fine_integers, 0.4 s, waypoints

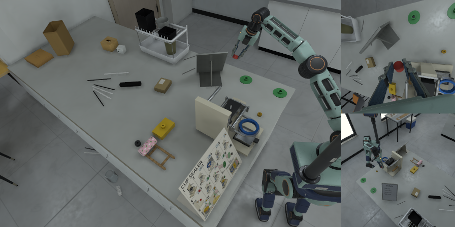R 595 450 415, 18 27 -95, -28 -91 -32, 31. Base. Camera -527 616 1243, 60 18 -78, 14 -98 -11
59497,45049,41513,-27947,4487,-1903,3081,0,0,0

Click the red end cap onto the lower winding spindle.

54405,47147,28136,-26491,4236,1847,1608,11,-6,0
